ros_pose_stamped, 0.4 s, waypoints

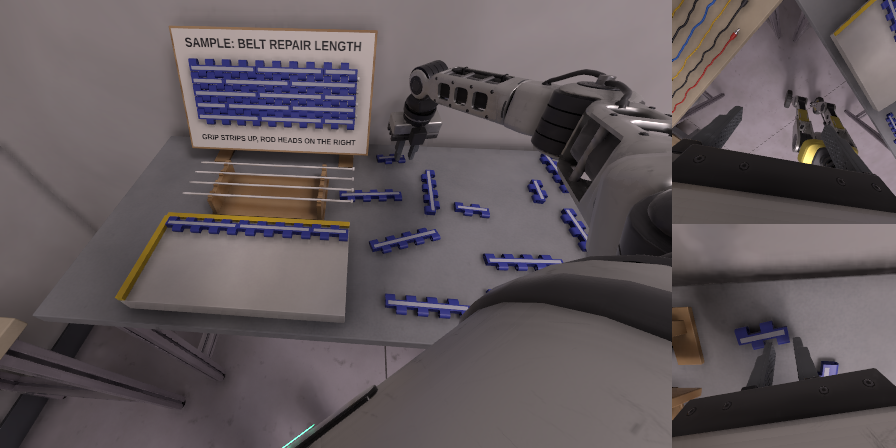R 523 -512 33, 16 -7 -99, -43 -90 0, 26. L 270 300 371, 0 0 -100, 0 -100 0, 110. Base. Head -32 51. Camera 105 -40 484, 54 -33 -78, -53 -85 0
right_pose: {position: {x: 0.5229, y: -0.5118, z: 0.0326}, orientation: {x: 0.972, y: -0.218, z: 0.084, w: 0.019}}
right_gripper: {position: 0.0259}
left_pose: {position: {x: 0.2697, y: 0.2999, z: 0.3707}, orientation: {x: 1.000, y: 0.000, z: 0.000, w: 0.000}}
left_gripper: {position: 0.1100}
base: {forward: 0.0000, left: 0.0000, turn_left: 0.000}
head: {pan: -0.554, tilt: 0.889}

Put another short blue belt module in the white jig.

right_pose: {position: {x: 0.5227, y: -0.5111, z: 0.0163}, orientation: {x: 0.972, y: -0.219, z: 0.084, w: 0.019}}
left_pose: {position: {x: 0.2699, y: 0.2998, z: 0.3707}, orientation: {x: 1.000, y: 0.000, z: 0.000, w: 0.000}}
head: {pan: -0.552, tilt: 0.889}
